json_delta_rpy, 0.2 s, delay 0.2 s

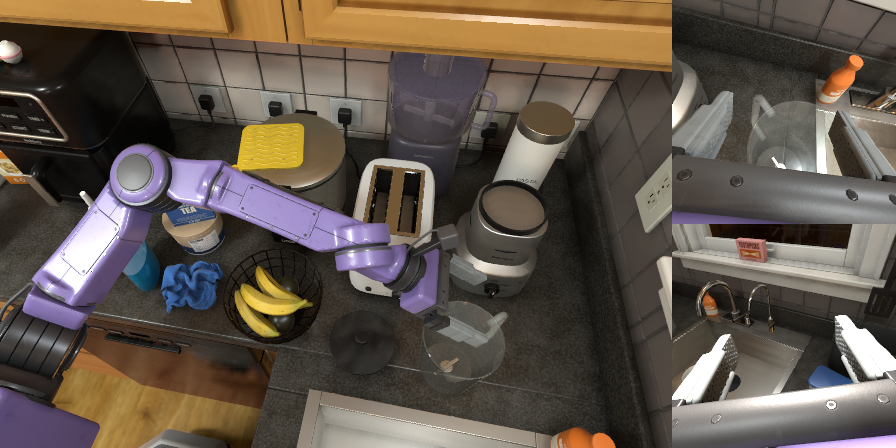R 501 -377 395, 87 45 -20, 48 -86 16, 94. L 706 415 216, 85 -4 -53, -1 -100 5, 94. Camera 568 117 815, -14 56 -81, 98 19 -4

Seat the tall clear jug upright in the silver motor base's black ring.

{"left": {"position": {"x": -5.0, "y": 3.7, "z": 1.2}, "rotation": {"roll": 0.1, "pitch": 0.6, "yaw": -0.7}}}
